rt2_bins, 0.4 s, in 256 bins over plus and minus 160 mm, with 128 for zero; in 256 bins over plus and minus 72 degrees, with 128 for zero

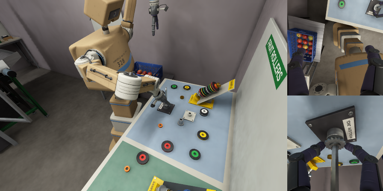R 395 -108 47, 27 40 -87, -82 57 1, 41, tips 0 -29 146, 0 28 146. L 283 201 448, 0 0 -100, 0 -100 0, 126, tips 0 75 146, 0 -74 147. Base. Camera 482 -773 704, -26 72 -65, 96 25 -11

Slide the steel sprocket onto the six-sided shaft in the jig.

0 128 128 131 128 128 128 157 128 117 130 128 142 131 128 128 128 128 128 128 0 128 128 128 128 128 128 128 128 128
